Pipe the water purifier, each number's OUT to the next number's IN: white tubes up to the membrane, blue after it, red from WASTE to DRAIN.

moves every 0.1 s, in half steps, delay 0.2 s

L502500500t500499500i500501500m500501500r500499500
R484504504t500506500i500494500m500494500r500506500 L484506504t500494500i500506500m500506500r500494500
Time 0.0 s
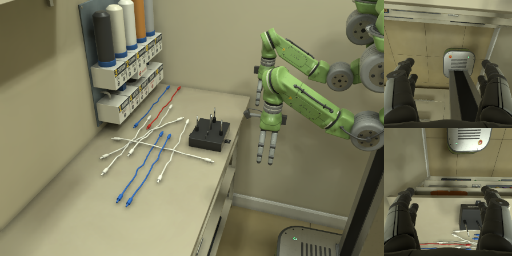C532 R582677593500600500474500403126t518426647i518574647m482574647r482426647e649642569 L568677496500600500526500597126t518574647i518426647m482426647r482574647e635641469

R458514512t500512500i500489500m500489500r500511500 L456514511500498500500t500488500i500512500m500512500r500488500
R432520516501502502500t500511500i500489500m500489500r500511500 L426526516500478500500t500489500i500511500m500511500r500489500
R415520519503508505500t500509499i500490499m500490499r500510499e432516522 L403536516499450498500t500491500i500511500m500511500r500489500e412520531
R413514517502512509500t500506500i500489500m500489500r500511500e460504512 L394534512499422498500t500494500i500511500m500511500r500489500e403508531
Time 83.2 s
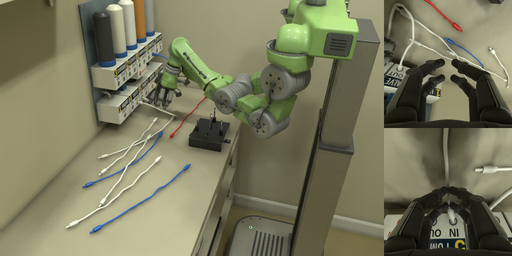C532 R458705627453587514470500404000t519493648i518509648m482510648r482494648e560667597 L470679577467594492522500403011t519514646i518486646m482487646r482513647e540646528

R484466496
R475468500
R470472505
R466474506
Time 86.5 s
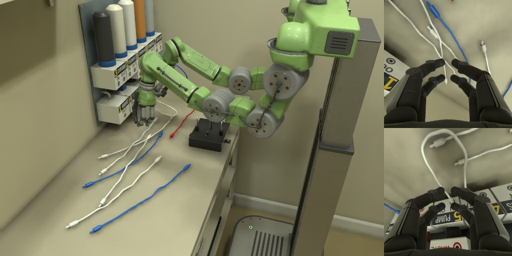C532 R463686616471593522431496427011t519486646i518514646m482513646r482486646e551655591 L449689548484599495558505418011t519514646i518486646m482487646r482513647e523647515

R493534438476574488500 L431546414512462493500
R493538438476576490500 L431548416512462495500
R490554444475574494500 L442552429511468497500
R481558452476572496500 L454546445509474498500
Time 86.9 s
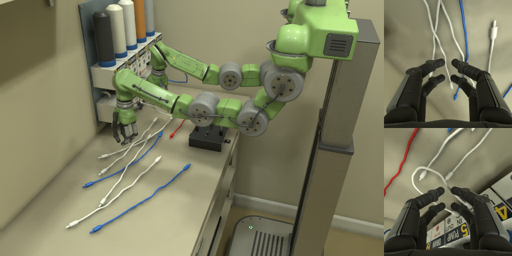C532 R461692604491598517404496474011t519486646i518514646m482513646r482486646e540650588 L434699530492600500579506439011t519514646i518486646m482487646r482513647e510647507

R478556465478562498500 L475528467504484499500
R477548478484550500500 L492508490
R486530488489530501500
hold
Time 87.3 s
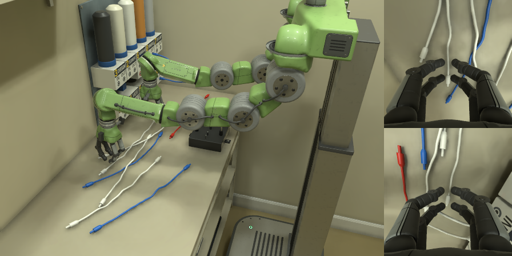C532 R457704594501600504402500522011t519486646i518514646m482513646r482486646e533649588 L425707520495600504588506453011t519514646i518486646m482487646r482513647e505646503

R502500500497502503500 L506498501500500502500
hold
hold
hold
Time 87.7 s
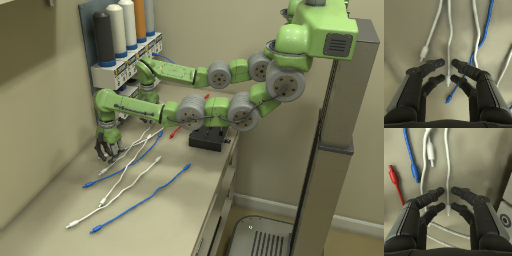C532 R456707593501600500405500531011t519486646i518514646m482513646r482486646e533649588 L425707520494600503588507452011t519514646i518486646m482487646r482513647e505646503

hold
R503498503 L504496501
R505496503 L505494503
R505496503
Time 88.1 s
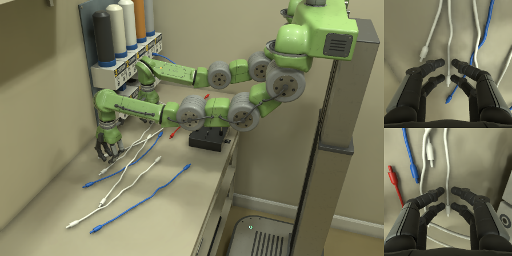C532 R455707593500600500405500531011t519486646i518514646m482513646r482486646e533650588 L425707520494600503588507452011t519514646i518486646m482487646r482513647e505646503

hold
hold
R503502503 L504502499
R508522510 L501520496500498500500
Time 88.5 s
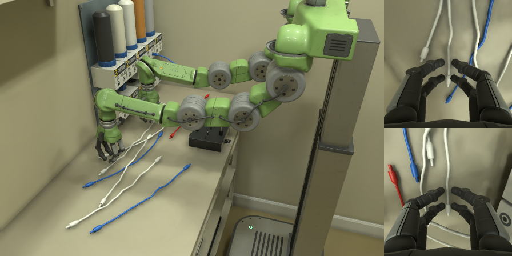C532 R456707593500600500405500531011t519486646i518514646m482513646r482486646e533650588 L425707521494600503588507452011t519514646i518486646m482487646r482513647e505646503

R510540517 L496540493500496500500
R509542515e502504507 L498542493500496500500
R505532505 L501530496
R504516501 L502514499
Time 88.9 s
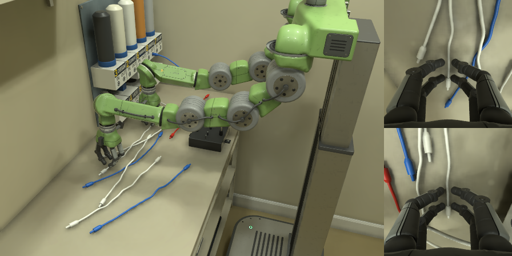C532 R457713596500600500405500531011t519486646i518514646m482513646r482486646e534652589 L424713520494600503589506454011t519514646i518486646m482487646r482513647e504647503

hold
hold
Rr500499501 L504504501
Rt500502501i500498501m500498501r500501501 Lt500499501i500502500m500503500r500499501
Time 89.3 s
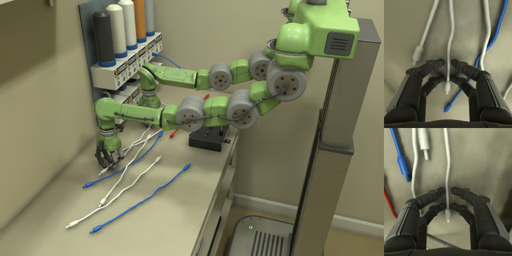C532 R456715596500600500405500531011t519487646i518514646m482513646r482487646e534652589 L424715519494600503589507455010t519513646i518486646m482487646r482512646e504647503

Rt500504501i500496501m500496501r500504501 Lt500497501i500505500m500505500r500497501
Rt500505500i500495500 Lr500496500
Rt500506500i500494500m500494500r500506500 Lt500495500i500505500m500505500r500495500
Rt500506500i500494500m500494500r500506500 Lt500495500i500505500m500505500r500495500
Rt500506500i500494500m500494500 Lt500495500i500505500m500506500r500495500
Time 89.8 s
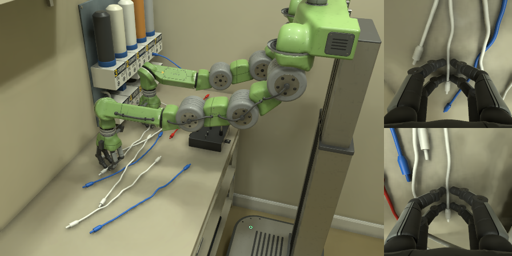C532 R456715596500600500405500531003t519491647i518510647m482510647r482490647e534651589 L424715519494600503589507455003t519510647i518490647m482490647r482510647e504647503

Rt500507499i500492499m500492499r500508499 Lt500494499i500506499m500507499r500494499
Rt500503498i500496498m500491498r500509498 Lt500493499i500508499m500503499r500493499
Rt500512494i500484493m500484493r500516493 Lt500497498i500504498m500504498r500496498
Rt500528484i500463476m500463476r500537476 Lt500482490i500526486m500526486r500474486
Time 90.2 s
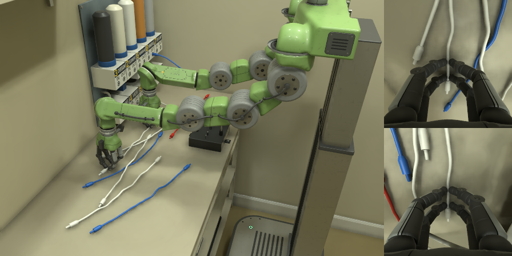C532 R456714596499600500405499531000t519492649i518509649m482509649r482491649e534651589 L424714519494600503589507455001t519508648i518491648m482492648r482510648e504647503

Rt500539471i500450456m500449455r500551455 Lt500468479i500544467m500545467r500457468
Rt500542466i500447448m500446447r500554448 Lt500459468i500553449m500554449r500447450
R506504500500498500500i500447449m500447448r500553449 L503500503500502500500r500447451
R509478496502490499500t500542467m500447449 L509476506498508501500m500552450
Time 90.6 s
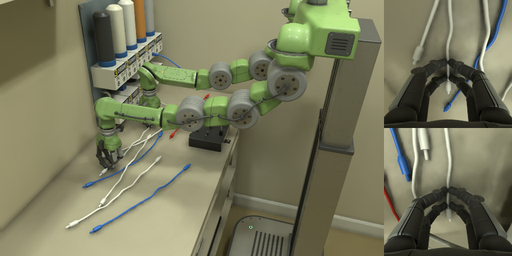C532 R456714596499600500405499531000t518493648i518507648m482508648r482492648e534651589 L424714519494600503589507455000t519506647i518491648m482493647r482509647e504647503

R512448493507480498500 L514446516495516503500
R517420496512464501500 L530420537490530506500
R528414503518450503500 L547410557485542509500
R532426519520446501500 L558416573485546511500
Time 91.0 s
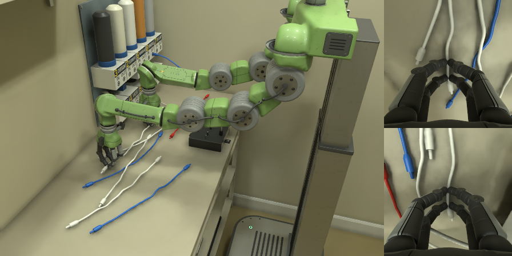C532 R457708595500600504402499521000t518493648i518507648m482508648r482492648e536651588 L425708522493600501585507447000t519506647i518491648m482494647r482509647e508648505

R528444534518446501500 L562424582485546511500
R523462547516448502500 L560432588485544509500
R519474554516450502500 L558436589487542509500
R520484559516452504500 L557440591489542512500
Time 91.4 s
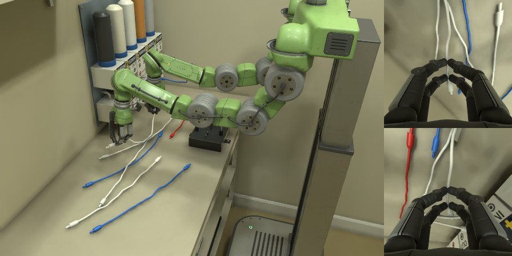C532 R462696599495599515401497487000t518493648i518507648m482508648r482492648e541651587 L435693534485599495566507425000t519506647i518491648m482494647r482509647e516648511

R522490557515454506500 L560442590491540512500
R527496556515454506500 L560442590493540513500
R529500557515456508500 L555442591493540513500
R531508555513456507500 L551444591495540513500
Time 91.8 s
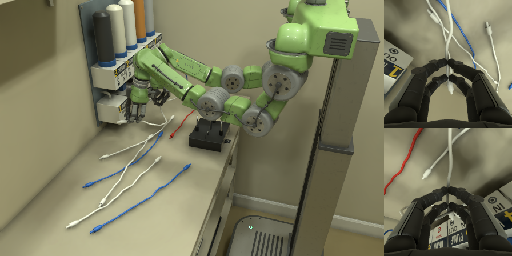C532 R465692611485597521412497453000t519493648i518507648m482508648r482492648e548655590 L446681553474596493540504409000t519506647i518491648m482494647r482509647e525646519

R529514555512456509500 L547446592497540514500
R521522555512456509500 L540446595497540514500
R509532552512456511500 L531446595498540516500e520464536
R494542546510456511500 L521446596500540515500i500553450
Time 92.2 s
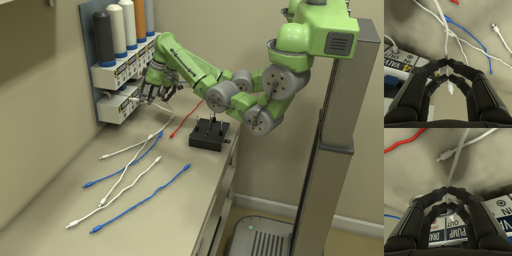C532 R471693623472593523432498427000t519493648i518507648m482508648r482492648e559663593 L457669572464593498512502401000t519506647i518491648m482494647r482509647e532643527

R484548539509458513500 L511448596500538515500
R479546528507466512500 L503456583501534513500
R478536515506474510500 L497464567502528509500
R486520505502484507500 L497480536503516505500
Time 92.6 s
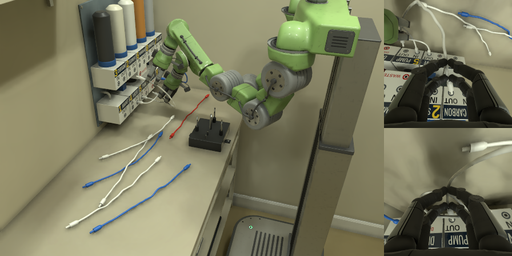C532 R470702633458589519459500409000t519493648i518507648m482508648r482492648e566668597 L461658593455589508483500401000t519506647i518492648m482494647r482509647e535636535

hold
hold
L501496494
hold
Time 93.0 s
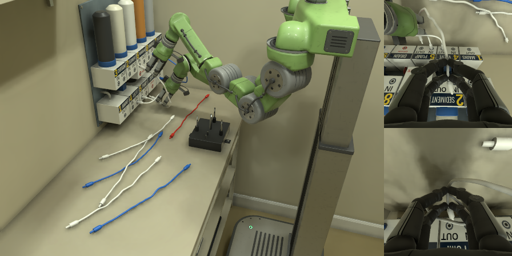C532 R466707635452586515471500404000t519493648i518507648m482508648r482492648e567670598 L460653603452587515471500404000t519506647i518492648m482494647r482509647e534633539

R495498503
R481494516
R470490527
R472486520
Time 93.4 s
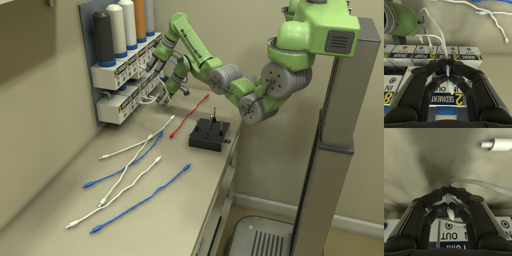C532 R466707636452586515471500404000t519493648i518507648m482508648r482492648e565670599 L460653603452587515471500404000t519506647i518492648m482494647r482509647e534633539

R482488506
R493482496 L503498497
R498478491
R497472489502500500500
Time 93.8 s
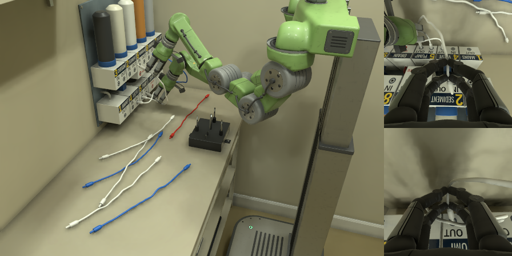C532 R461705639452587514471500404000t519493648i518507648m482508648r482492648e561667601 L460653603452587515471500404000t519506647i518492648m482494647r482509647e534633539

R490470489
R483470494
R475472500
R470474505
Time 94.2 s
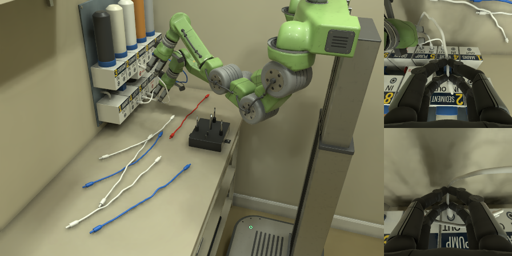C532 R461702638453587515470500405000t519493648i518507648m482508648r482492648e560666601 L461653603452587515471500404000t519506647i518492648m482494647r482509647e534633539

R469480507r500552450
R469484509
R478492505
hold
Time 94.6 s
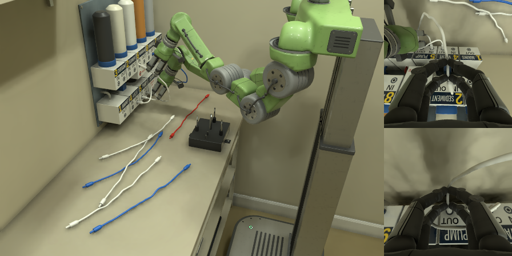C532 R459699638454587514470500404000t519493648i518507648m482508648r482492648e557664602 L461652603452586515471500404000t519506647i518492648m482494647r482509647e534633539

hold
R496496499
R510500494
R510502494
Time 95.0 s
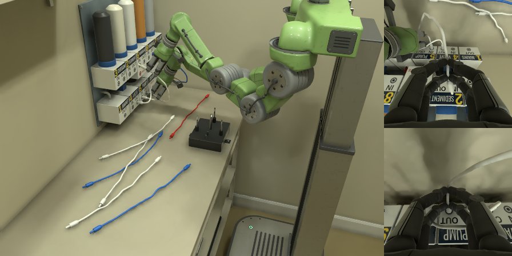C532 R459699637453587514471500404000t519493648i518507648m482508648r482492648e558664601 L461652603452586515471500404000t519506647i518492648m482494647r482509647e534633540

hold
hold
hold
hold
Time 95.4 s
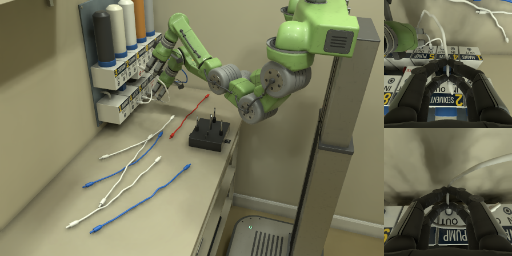C532 R460699637452587515471500404000t519493648i518507648m482508648r482492648e560665601 L460653603452587515471500404000t519506647i518492648m482494647r482509647e534633539

hold
hold
Rt500536473i500453459m500452458r500547459
Rt500518488i500474482m500473482r500527482
Rt500499498i500499497m500498497r500502497
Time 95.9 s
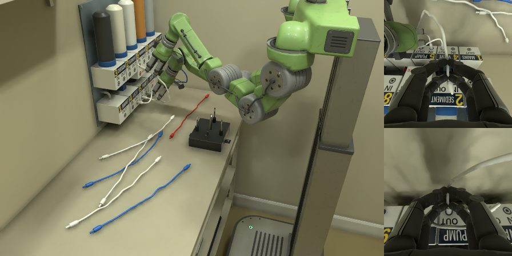C532 R460699637452587515470500404000t519493648i518507648m482508648r482492648e560665601 L460653603452587515471500404000t519506647i518492648m482494647r482509647e534633539

Rt500494499i500507499m500505499r500495499
Rt500493500i500508500m500506499r500494499
Rt500494500i500508501m500505499
Rt500498500i500508501m500504499r500497500
Ri500506501m500503500r500499500
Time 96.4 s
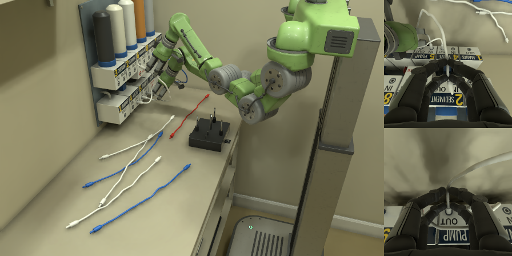C532 R461699637452587515471500404006t519488646i518510645m482512647r482488646e560666601 L460653603452587515471500404000t519506647i518492648m482494647r482509647e534633539

R510478494t500501500r500501500 L506508508
R525454490 L516520525
R541444492i500501501m500500501 L518534550
R556454498500500500500i500498500 L513544571
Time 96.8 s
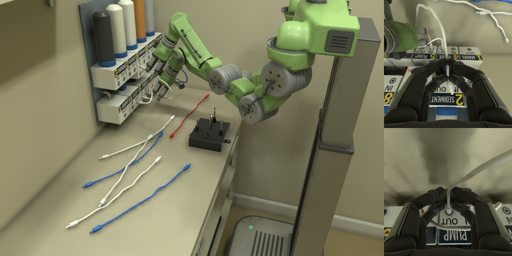C532 R462697636452586515471500404014t519486646i518516646m482516646r482486646e561665600 L461654604452587515471500404000t519506647i518492648m482494647r482509647e535633541

R577470505i500497500m500499500 L507546578
R598484511i500497500m500498500 L503540569
R598492511 L501524544
R583494507m500498500
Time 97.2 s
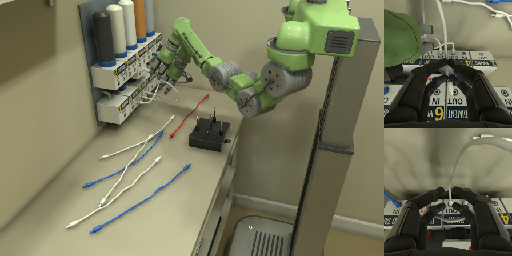C532 R472689636452586515471500404013t519486646i518516647m482516647r482487646e568667599 L463662617453587514471500404000t519506647i518492648m482494647r482509647e534632548

R553494501 L500498498
R523496498
hold
R500500500
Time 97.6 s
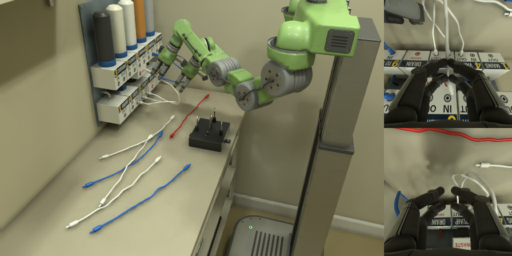C532 R489688638451586515471500404012t519486646i518514647m482514647r482487646e580670596 L463666623452587515471500404000t519506647i518492648m482494647r482509647e534631551

hold
hold
hold
R501496494 L501496494
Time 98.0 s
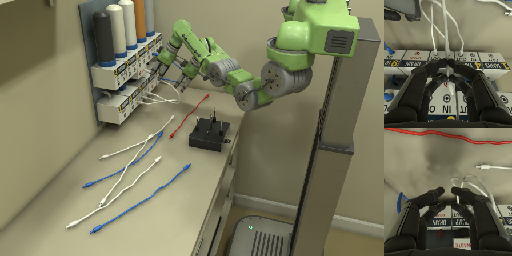C532 R489688638452587515471500404012t519486646i518514647m482513647r482487646e580670597 L463666623452587515471500404000t519506647i518492648m482494647r482509647e534631551

R501498494 L501498494
hold
hold
hold
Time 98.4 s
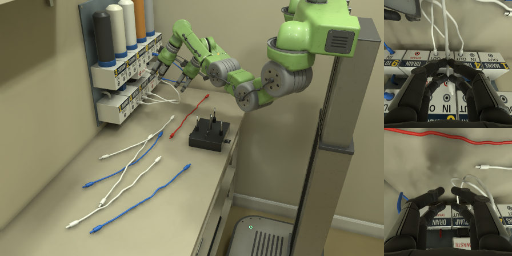C532 R490688638452587515471500404012t519486646i518514647m482513647r482487646e580670596 L463666623452587515471500404000t519506647i518492648m482494647r482509647e534631551

L487494517
L473490534
L473486526
L482488508
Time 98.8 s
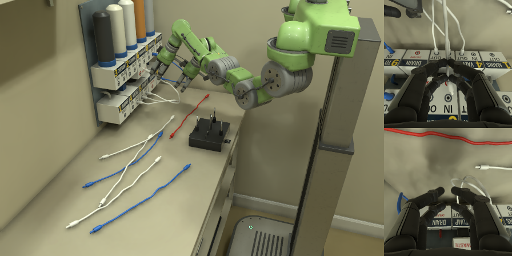C532 R490688638452586515471500404012t519486646i518514647m482513647r482487646e580670596 L460665626452587515471500404000t519506647i518492648m482494647r482509647e532626554

L493484494
L499476487
L500472485
L495472486
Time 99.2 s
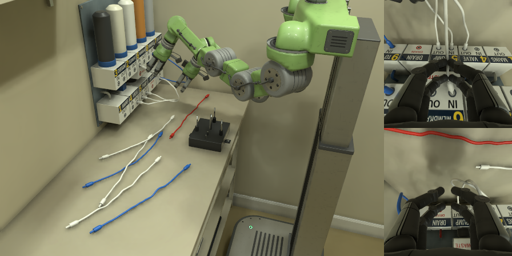C532 R490688638452587515471500404012t519486646i518514647m482513647r482487646e580670596 L458662627453587515471500404000t519506647i518492648m482494647r482509647e530623555

L482472489
L473480493
L466484495
L468490496
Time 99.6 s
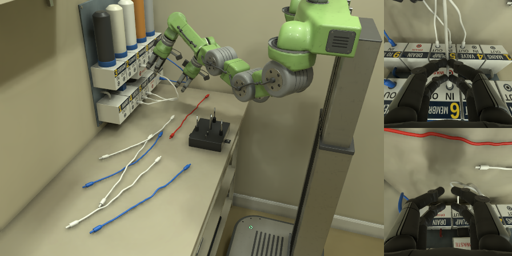C532 R490688638452586515471500404012t519486646i518514647m482513647r482487646e580670596 L457658626453587515470500404000t519506647i518492648m482493647r482509647e529620554

L470492495
hold
hold
L499496496
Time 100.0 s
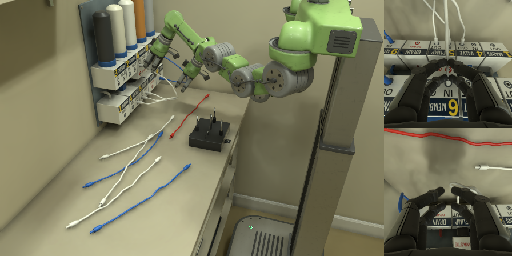C532 R490688638452586515471500404012t519486646i518514647m482513647r482487646e580670597 L455658626454587515470500404000t519506647i518492648m482493647r482509647e528618555

L512496495
L511498497
hold
hold
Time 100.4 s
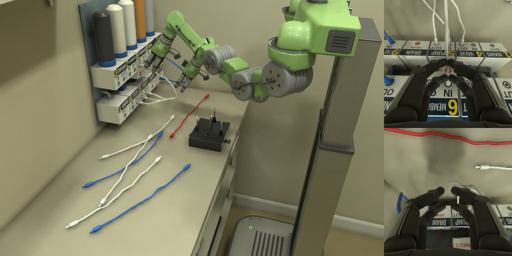C532 R489688638452587515471500404012t519486646i518514647m482513647r482487646e579670597 L456658625453587515471500404000t519506647i518492648m482493647r482509647e529620554

L505496495
hold
hold
Lt500461470i500552451m500551451r500448453
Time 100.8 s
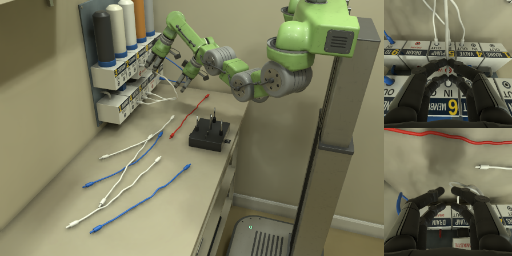C532 R489688638452587515471500404012t519486646i518514647m482513647r482487646e580670596 L457658626453587515471500404000t519506647i518492648m482493647r482509647e529621554

Lt500470479i500544466m500542466r500457467
L505496497t500490493i500519488m500518489r500481489
Lt500505499i500498498m500496498r500502499
Lt500507500i500494499m500493499r500505499
Lt499507500i500493500m500493499
Lt499506501r500504500
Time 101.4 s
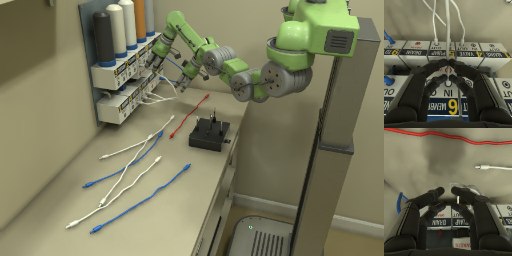C532 R489688638452587515471500404012t519486646i518514647m482513647r482487646e580670596 L457657625452587515471500404002t519509646i518491646m482491646r482511647e530621554

Li500499500m500499500r500501500
R503498495500502498500 L501494494t501500500
R514502477500508494500 L515472491t501498500
R528506454499518489500 L528450487t500498500
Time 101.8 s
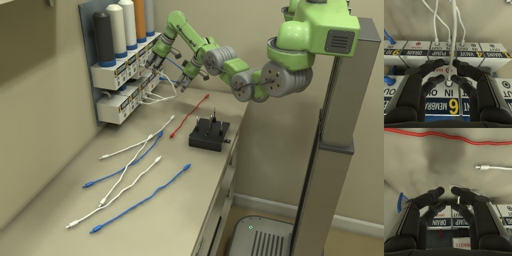C532 R490688638452586515471500404012t519486646i518514647m482513647r482487646e580670596 L457658626452587515471500404014t518516647i518486646m482486646r482514646e530621554

R544512427498534485500e508504484 L530446481500496498500e512474493
R548512409497544481500 L522460471500490494500
R535510410494550482500 L508478454501484488500
R516508422492552483500 L492498436502478484500
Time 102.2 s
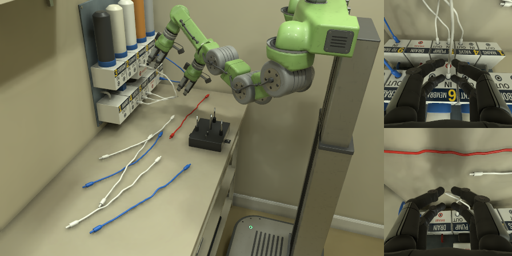C532 R496690628463590521454502411012t519486646i518514647m482513647r482487646e583671590 L461649623453587514472501404011t518514647i518486646m482486646r482514646e532618552

R499506438489548487500 L478518418503474482500
R489506448488546491500 L470536406503474482500
R482504456489542493500 L470546399504476484500
R479504460489542495500 L472550400503478486500
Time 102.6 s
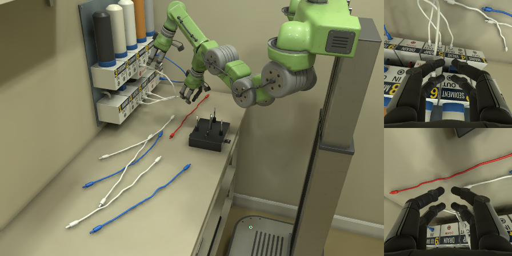C532 R499692613481595525427503432012t519486646i518514647m482513647r482487646e578668587 L459650609461592509488505401011t518514647i518486646m482486646r482514646e528621545

R476502465489540495500 L476554401503478486500
R473504468490540498500 L477558403503478486500e487538447
R468506471490540498500 L479560406503480486500e489536446
R465510475488540499500 L481562406505480487500
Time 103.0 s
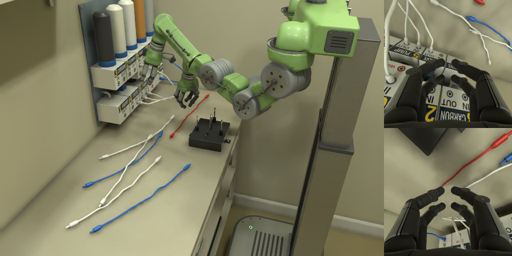C532 R495693606491597523411502454012t519486646i518514647m482513647r482487646e571665586 L454660591468595507503508400011t518514647i518486646m482486646r482514646e526628537

R464512480488540499500 L480566408505478487500
R465514485487542501500 L477568412505478489500
R466518489487542503500 L472568414503480488500
R466522495485542502500 L467570417503480486500
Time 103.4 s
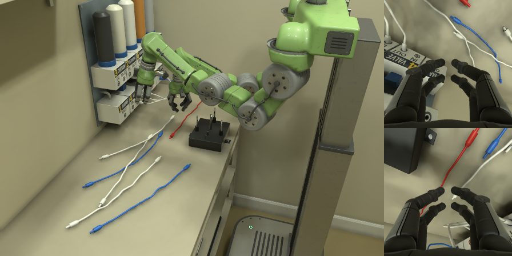C532 R488696600499599517402502482012t519486646i518514647m482513647r482487646e561662586 L450673572476597506519511402011t518514647i518486646m482486646r482514646e524637525

R465526499487542503500 L458570421505478487500
R467532502486540505500 L448572427507478487500
R473532501488534505500 L441570433507478489500
R479528503491528504500 L439570439505478489500
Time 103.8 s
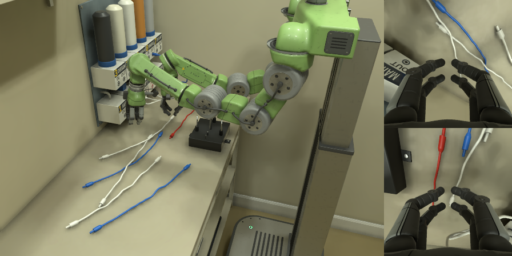C532 R479701599502600506401501517012t519486646i518514647m482513647r482487646e550665589 L441690553486599507537512408011t518514647i518486646m482486646r482514646e517645515

R491516502495516503500 L447560449504482491500
R500504500 L456544462506486493500
R504498499 L477522478505492497500
L494504492502496500500
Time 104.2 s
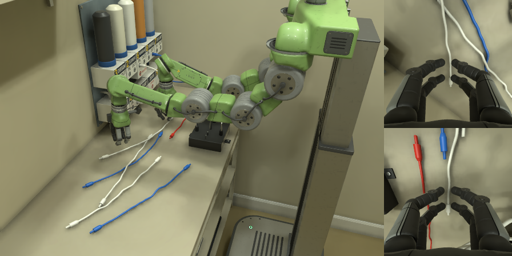C532 R475707599501600500406501533012t519486646i518514647m482513647r482487646e549667590 L429704541493599509551512415011t518514647i518486646m482486646r482514646e506643511

hold
hold
hold
hold
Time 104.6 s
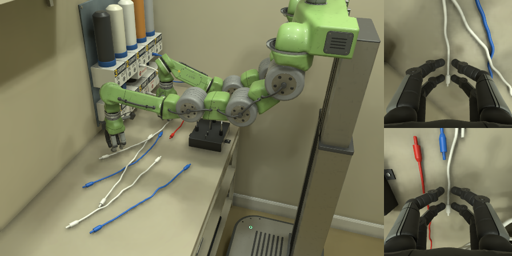C532 R475706599500600500405500533012t519486646i518514647m482513647r482487646e549667590 L427706539494599511553512416011t518514647i518486646m482486646r482514646e505642510

R502500500 L502500500
R501500502 L503500503
L503498503
hold
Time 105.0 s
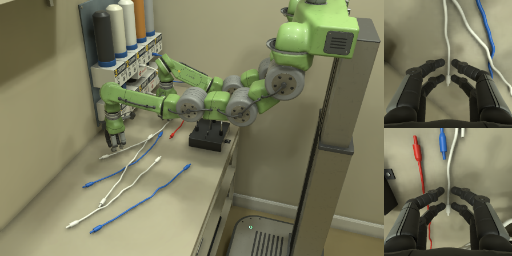C532 R475707599500600500405500533012t519486646i518514647m482513647r482487646e549667590 L426707539494599511553512416011t518514647i518486646m482486646r482514646e505642510

hold
hold
R506520510500506500500 L497520497
R508542517500512500500 L493540496500498500500
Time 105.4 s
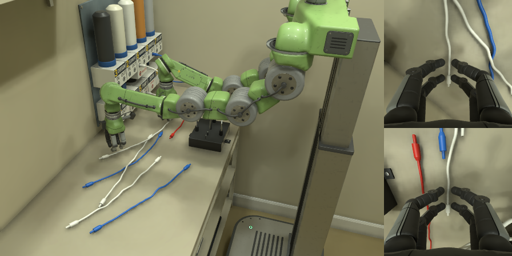C532 R475707599500600500405500533012t519486646i518514647m482513647r482487646e549667590 L426707540494599511553512416011t518514647i518486646m482486646r482514646e505642510

R507544514 L494544499
R502530507 L500530500
R504514501 L502514499
R505504497500500502500
